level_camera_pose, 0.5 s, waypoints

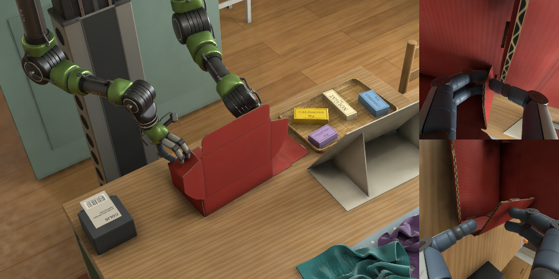R -164 1203 1201, 59 69 -43, 46 -72 -51, 45, tips 0 -27 125, 12 38 132, -12 32 131. L 56 1268 1252, -6 97 -25, 78 20 59, 0, tips 0 6 127, 12 -9 130, -12 -6 129. Base. Camera 1293, -5 68 73, 100 7 0
R459801550559569457546428449045t500500500i500500500m500500500 L514817563494597475578520559000t500500500i500500500m500500500 B500500500

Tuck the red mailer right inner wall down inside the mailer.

R459803550559568457546427449059t500475505i500495500m500501500 L513819563493597475578520559000t500484490i500519485m500513494
